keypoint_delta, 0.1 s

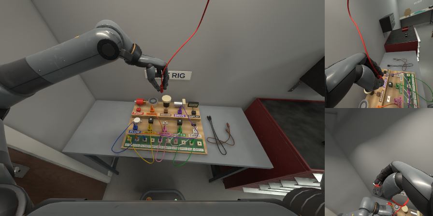R 58 -138 325, -85 52 -3, -7 -5 100, 7, tips 17 33 124, 24 58 124, 6 56 124, -14 43 56. L -4 266 348, 22 96 -19, -83 9 -55, 4, tips 16 -34 123, 24 -56 125, 6 -54 124, -13 -41 59. Base. Head 0 49. Camera 639, 0 75 66, 100 0 0

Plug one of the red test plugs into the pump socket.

R509515502518519483513519468t502513496i500493497m500494497r500500500 L478475503509501514502500508t503489497i499508497m500503498r500500499 B500500500
